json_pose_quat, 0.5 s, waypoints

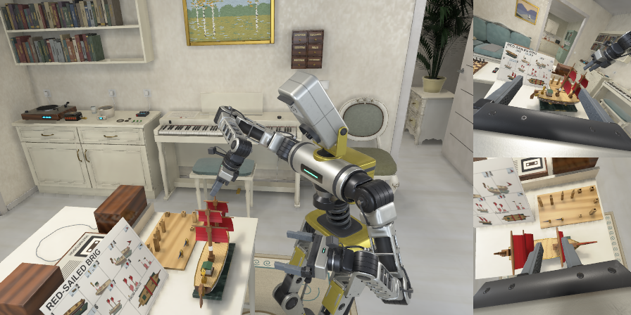R 408 -196 1100, 43 -32 -85, -55 -84 4, 37. L 374 218 1103, 62 -78 -7, -77 -62 13, 110. Base. Camera 808 814 1725, -40 -81 -42, -89 46 -4
{"right": {"position": [0.408, -0.196, 1.100], "rotation": [0.095, 0.922, -0.271, 0.259], "gripper": 0.037}, "left": {"position": [0.374, 0.218, 1.103], "rotation": [0.338, 0.677, -0.276, 0.593], "gripper": 0.110}, "base": [0.000, 0.000, 0.000]}

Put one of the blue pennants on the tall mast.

{"right": {"position": [0.455, -0.234, 1.124], "rotation": [0.059, 0.961, -0.110, 0.247]}}
